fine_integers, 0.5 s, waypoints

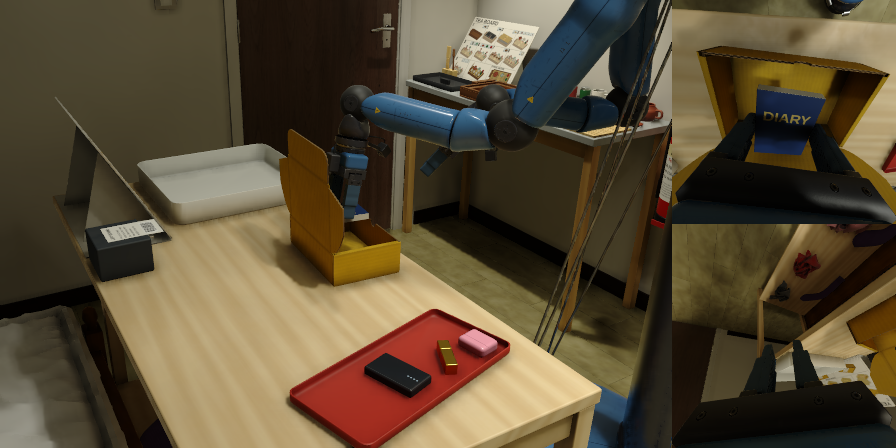R 469 -97 121, 62 1 -78, -1 100 0, 26. L 593 197 110, 10 21 -97, -66 74 9, 75. Base. Camera 137 1472 663, 31 -86 -40, -94 -34 0
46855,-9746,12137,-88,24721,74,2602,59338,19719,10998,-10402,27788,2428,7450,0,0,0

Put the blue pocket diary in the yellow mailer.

46827,-9743,12145,-92,24718,83,2602,61410,17800,2790,-11272,27486,2325,6473,-7,6,1
